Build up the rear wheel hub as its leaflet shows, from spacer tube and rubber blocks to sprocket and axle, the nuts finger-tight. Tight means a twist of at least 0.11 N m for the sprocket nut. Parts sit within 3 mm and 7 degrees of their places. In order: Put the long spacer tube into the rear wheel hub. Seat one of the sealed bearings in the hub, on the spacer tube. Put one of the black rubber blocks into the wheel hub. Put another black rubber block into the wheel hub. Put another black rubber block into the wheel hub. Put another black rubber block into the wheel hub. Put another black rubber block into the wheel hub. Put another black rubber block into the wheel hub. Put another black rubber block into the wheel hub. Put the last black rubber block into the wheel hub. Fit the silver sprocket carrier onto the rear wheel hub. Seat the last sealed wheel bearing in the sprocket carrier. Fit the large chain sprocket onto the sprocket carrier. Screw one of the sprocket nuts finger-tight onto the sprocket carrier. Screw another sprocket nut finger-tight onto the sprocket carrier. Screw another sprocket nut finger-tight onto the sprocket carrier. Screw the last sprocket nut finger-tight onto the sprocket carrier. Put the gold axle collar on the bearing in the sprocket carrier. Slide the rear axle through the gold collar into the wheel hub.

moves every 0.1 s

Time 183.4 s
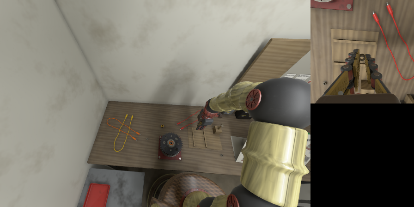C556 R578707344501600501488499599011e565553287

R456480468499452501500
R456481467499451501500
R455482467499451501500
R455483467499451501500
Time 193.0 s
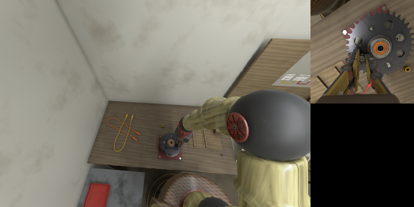C555 R541708319500600500421500561011e546545273

R501499498500557499500
R501499498500558499500
R500499498500558500500
R500499498500557500510
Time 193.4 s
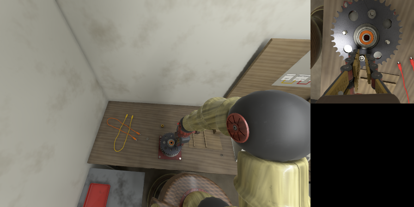C555 R541708318500600500496500600011e546545273

R500499498500550500507
R500499498500539500500
R500499498500522500500
R500498499500505500500
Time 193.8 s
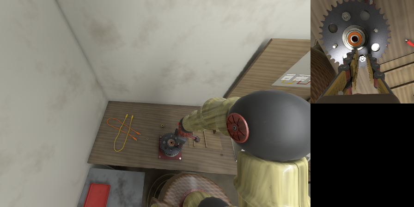C555 R541708318500600500541500591019e546545273

R501498499500486500500
R501498499500469500500
R501499499500455500500
R500499499500446500500
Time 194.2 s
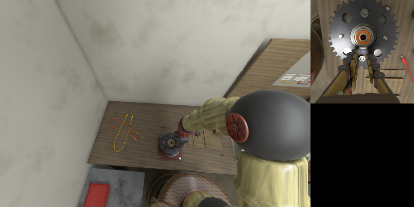C555 R541708318500600500491500600018e546545273

R500499499500443501500
R501498499500442501500
R501498499500442500500
R501498499500443500482
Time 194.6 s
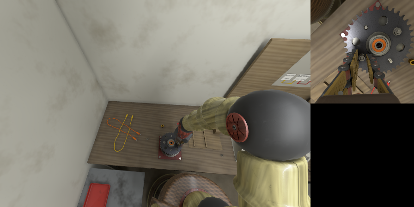C555 R540708318500600500418500558018e546545273

R500499498500450501500
R500499498500461501500
R501499499500478500500
R501498499501495500500
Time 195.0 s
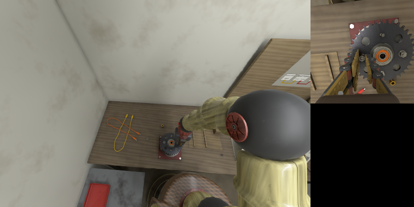C555 R541708318500600499401500514013e546545273

R500498499501514500500
R500498499500531500500
R500498499500545500500
R500498499500554500500
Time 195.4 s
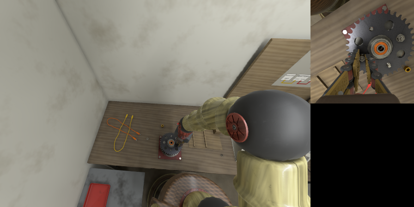C555 R540708318500600500421500561011e546545273

R500498499500558500500
R500498499500558500500
R500498499500558500500
R500498499500557499510
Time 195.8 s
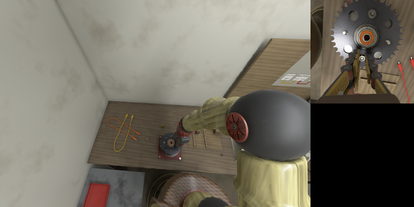C555 R540709318500600500496500600011e546545273

R500498499500550499507
R500498499500539500500
R500498499500522501500
R500498499500505500500
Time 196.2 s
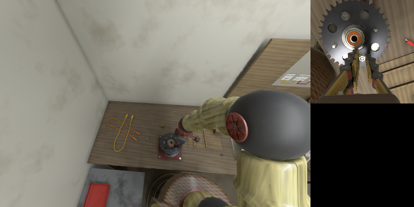C555 R540708319500600500542500591017e546545273

R500498499500486500500
R500499498500469500500
R501499498500455501500
R501499498500446501500
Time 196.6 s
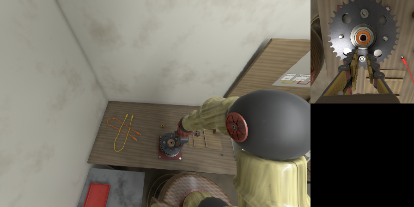C555 R541708318500600500491500600018e546545273

R501498499500443501500
R501498499500442500500
R501499499501442500500
R500499498500443501482
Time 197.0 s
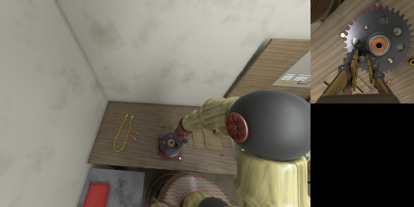C555 R541709318500600500419500558018e546545273

R500498498500450501500
R501498499500460500500
R501499499500477500500
hold
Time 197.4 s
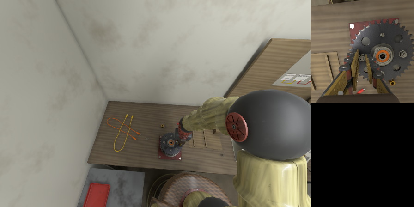C555 R541708318500600500401500513013e546545273

hold
hold
hold
hold
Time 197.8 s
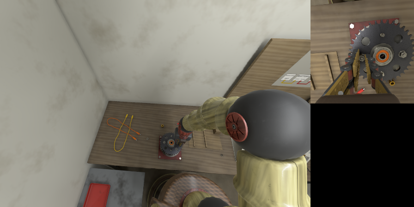C555 R541708318500600500401500514012e546546273

R500498499500516500500
R500498499500533500500
R500498499501545500500
R500498499501553499500
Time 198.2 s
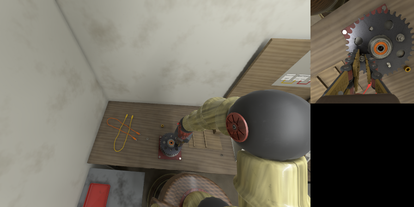C555 R540709318500600500421500561011e546545273

R500498499500557499500
R500498499500558500500
R500498499500558500500
R500498498500557500510
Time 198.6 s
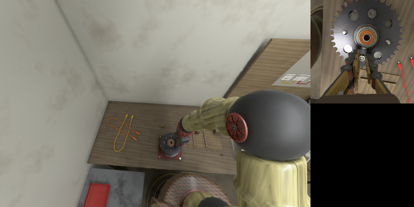C555 R540709318500600500495500600011e545545273

R500498498500550500507
R500498499500539500500
R500498499500522500500
R500498499500505501500
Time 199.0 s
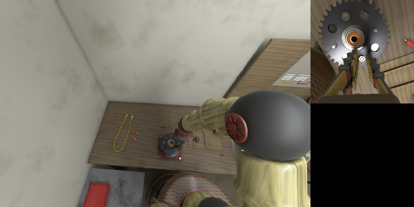C555 R540708318501600500541500591019e546545273

R501499498500486501500
R501499499500469500500
R500499499500455500500
R500498499500446500500
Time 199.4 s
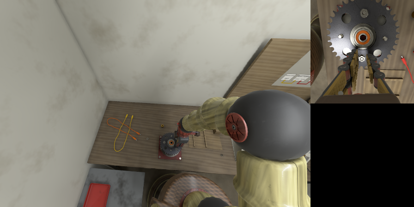C555 R540709318500600500491500600019e546545273

R501498498500443501500
R501498498500442501500
R501499499500442500500
R500499499500443500481
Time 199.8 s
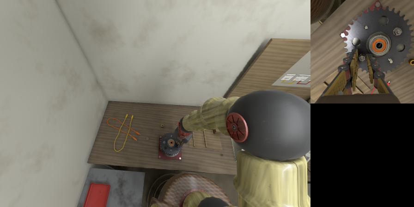C555 R541709319500600500418500558019e546546273

R500499499500450501500
R500498499500461501500
R501498498500478500500
R501498498501495500500
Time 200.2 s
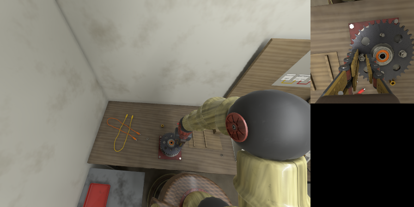C555 R541708318500600500401500514014e546546273

R501499499501514500500
R501499499500531500500
R501499499500545500500
R500499499500554500500
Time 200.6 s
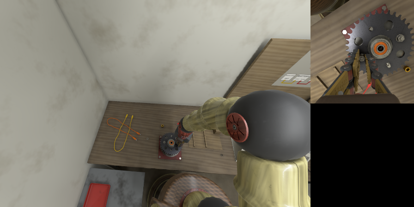C555 R541709318500600500421499561012e546545273

R500499499500557499500
R500499499500558499500
R500499498500558500500
R500499498500557500510
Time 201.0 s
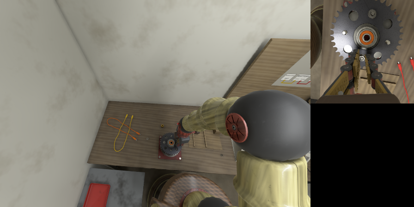C555 R540709318500600500495500600011e546546273

R500499499500550500507
R500499499500539500500
R500499499500523500500
R500499499500505500500
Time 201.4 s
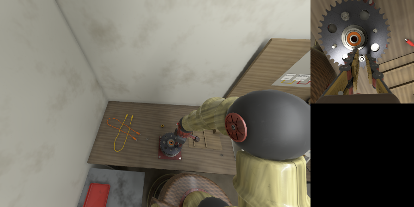C555 R540709319501600500542500591018e545546273

R500498498500485501500
R501498498500469501500
R501498499500455501500
R501499499500446500500
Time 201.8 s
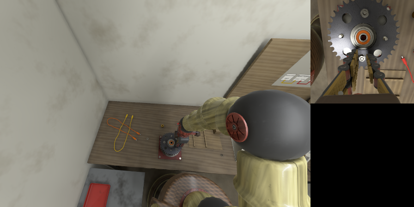C555 R541709318500600500491500600018e546546273

R500499499500443500500
R500499499500442501500
R500498499500442501500
R501498498501444500482
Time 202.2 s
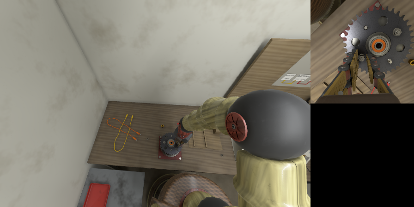C555 R540709318500600500418500558018e546546273

R501498498501450500500
R501499498500460501500
R500499499500478500500
R500498500500493500500
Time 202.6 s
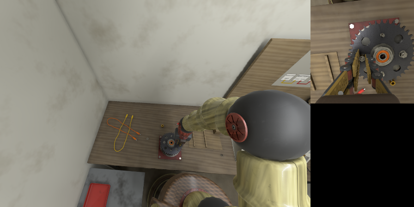C555 R540709318500600500401500514013e546546273

R500498499
hold
hold
hold
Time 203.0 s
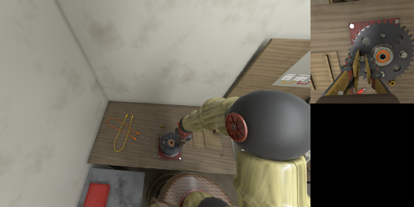C555 R540709318500600500401500514012e546546273

R500498499500515500500
R500498499500532500500
R500498499500546500500
R500498499500554500500
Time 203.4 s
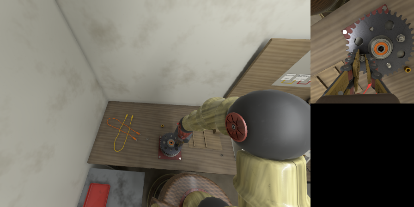C555 R540709318500600500421500561012e546546273

R500498499500558500500
R500498499500559499500
R500498499500559499500
R500498499500557500510
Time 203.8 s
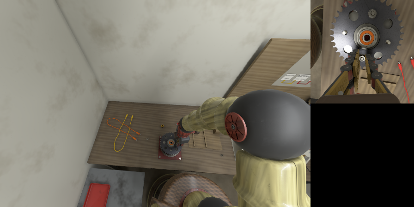C555 R540709318501600500495500600012e545546273

R500498499500550500507
R500498499500540500500
R500498499500523500500
R500498499500505501500
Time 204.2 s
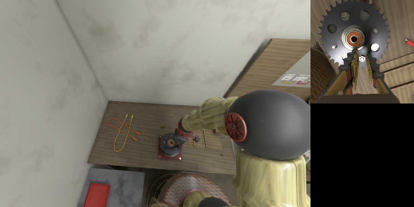C555 R540709318500600500542500591019e546546273

R501498498500485501500
R501500498500469500500
R500499499500455500500
R500498499500446501500
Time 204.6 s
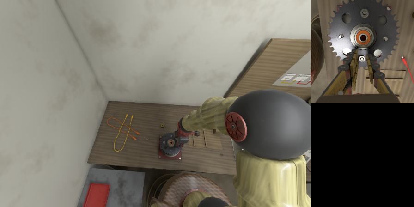C555 R540709318500600500491500600019e546546273

R501498499501443501500
R501499498501442500500
R501499498500442500500
R500498499500444500481
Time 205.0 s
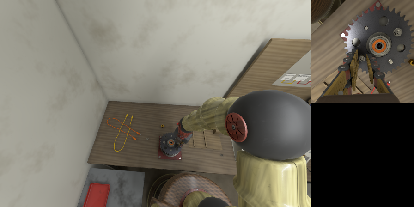C555 R541709318500600500418500558019e546546273

R500498499500451501500
R501498499500460501500
R501499499500477500500
R501499499500495500500
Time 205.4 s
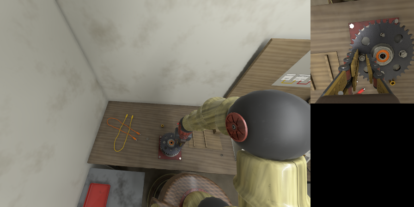C555 R540709318500600500401500514014e546546273

R500499498500515500500
R500498499501531500500
R500498499501545500500
R500498499500554500500
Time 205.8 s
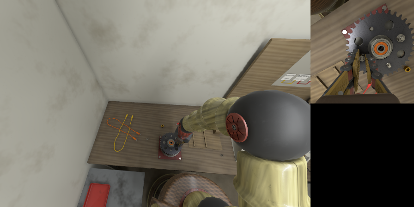C555 R540709318500600500421499561012e546546273

R500498499500558500500
R500498499500558500500
R500498499500558500500
R500498499500557500510
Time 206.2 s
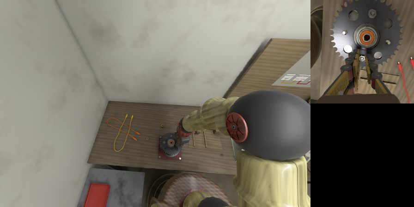C555 R541709318500600501495499600011e546546273

R500498499500550500507
R500498499500539500500
R500498499500523500500
R500498499500506500500
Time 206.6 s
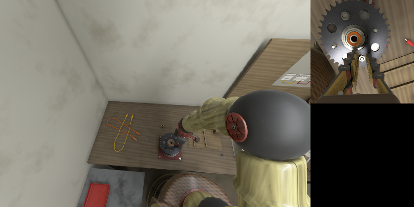C555 R540709318500600501542499591019e546546273

R500498499500485500500
R500499499500468501500
R501499499500455501500
R501499498500447500500
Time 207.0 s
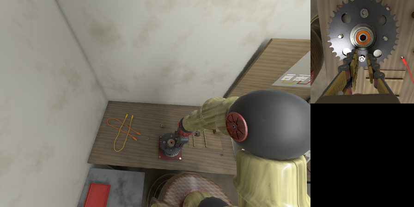C555 R541709318500600500491500600018e546546273

R501498498500443500500
R500498498500442500500
R500498499500442500500
R500499499500443500481
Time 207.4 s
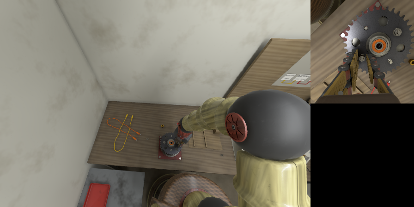C555 R540709318500600500418500558018e546546273

R501499499500450501500
R501499499500461501500
R501498499500478500500
R501498498500492500500
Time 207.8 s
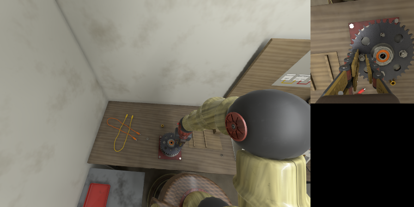C555 R540709318500600500401500514013e546546273

hold
hold
hold
hold
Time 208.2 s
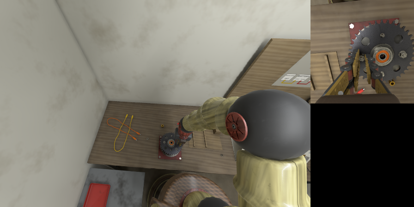C555 R541709318500600500401500514012e546546273

R500498499500516500500
R500498499500533500500
R500498499500545499500
R500498499500553499500
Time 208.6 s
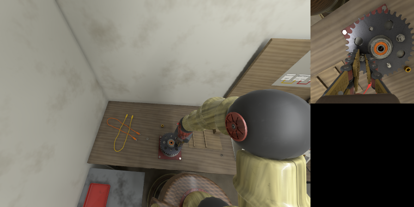C555 R540709318500600500421500561011e546546273

R500499499500557500500
R500499499500558500500
R500499498500558499500
R500499498500557499510
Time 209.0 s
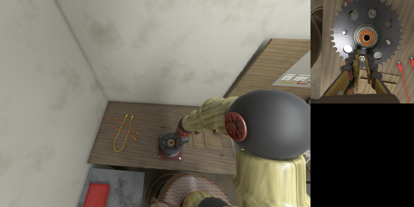C555 R540709318501600500495500600011e545546273

R500498498500550500507
R500498498500539501500
R500498499500523501500
R499498499500506500500
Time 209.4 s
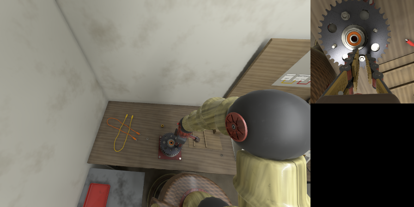C555 R540709318500600500542500591017e546546273

R500499499500485500500
R501499499500468501500
R501499499500455501500
R501498499500447500500
